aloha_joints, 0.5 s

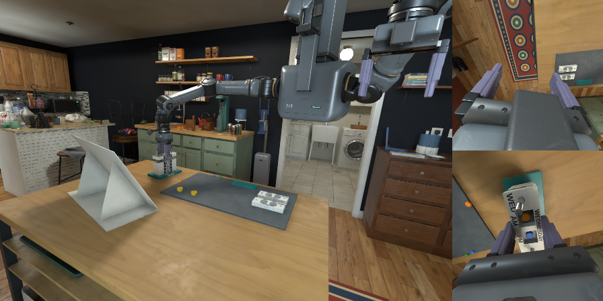R joints 94 62 -122 60 -66 15 -99, 484 -611 127, 0 -1 -100, 18 -98 1, 50. L joints 141 32 -143 76 -83 45 116, 542 374 470, 0 0 -100, 0 -100 0, 94. Torso joints 776. Base. Camera 1086 425 432, -72 -66 -23, -68 73 5
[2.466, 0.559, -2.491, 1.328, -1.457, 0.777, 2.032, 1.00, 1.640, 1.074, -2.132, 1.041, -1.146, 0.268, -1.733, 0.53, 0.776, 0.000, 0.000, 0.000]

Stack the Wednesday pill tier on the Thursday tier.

[2.466, 0.559, -2.491, 1.328, -1.457, 0.777, 2.032, 1.00, 1.592, 1.059, -2.128, 1.018, -1.103, 0.276, -1.726, 0.43, 0.776, 0.000, 0.000, 0.000]
